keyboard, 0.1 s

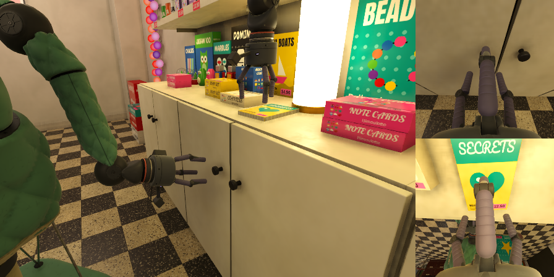R 143 119 660, 0 100 0, 91 0 -42, 89. L -37 322 612, 85 28 45, 52 -48 -70, 58. Camera 490, -1 34 94, 100 4 0

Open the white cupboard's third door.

R> d9 f6 w5 L> d7 f2 w4 x10
